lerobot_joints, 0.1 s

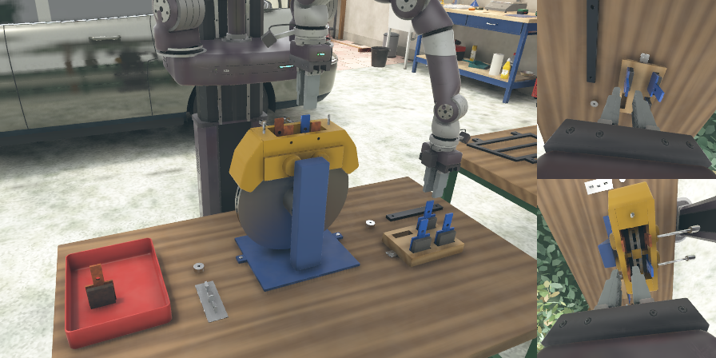R joints -31 16 29 92 -1 41 -59, 399 13 1109, 2 -1 -100, -100 -1 -2, 22. L joints 26 60 34 64 1 22 -117, 447 379 845, 1 0 -100, 100 1 1, 24. Torso joints 850. Base. Camera 1196 -398 1377, -82 33 -46, 37 93 1
{"right_j1.pos": -31.2, "right_j2.pos": 16.4, "right_j3.pos": 29.5, "right_j4.pos": 92.2, "right_j5.pos": -1.3, "right_j6.pos": 41.3, "right_j7.pos": -58.5, "right_grip.pos": 23, "left_j1.pos": 26.3, "left_j2.pos": 59.8, "left_j3.pos": 34.4, "left_j4.pos": 63.5, "left_j5.pos": 1.2, "left_j6.pos": 21.8, "left_j7.pos": -116.7, "left_grip.pos": 25, "t1.pos": 850.0, "forward.pos": 0.0, "left.pos": 0.0, "turn_left.pos": 0.0}

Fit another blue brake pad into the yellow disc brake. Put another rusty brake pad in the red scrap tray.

{"right_j1.pos": -33.9, "right_j2.pos": 19.0, "right_j3.pos": 29.0, "right_j4.pos": 89.6, "right_j5.pos": -0.5, "right_j6.pos": 41.6, "right_j7.pos": -56.4, "right_grip.pos": 23, "left_j1.pos": 26.0, "left_j2.pos": 59.7, "left_j3.pos": 34.5, "left_j4.pos": 63.7, "left_j5.pos": -0.1, "left_j6.pos": 21.7, "left_j7.pos": -115.3, "left_grip.pos": 25, "t1.pos": 850.0, "forward.pos": -0.1, "left.pos": 0.0, "turn_left.pos": 0.0}
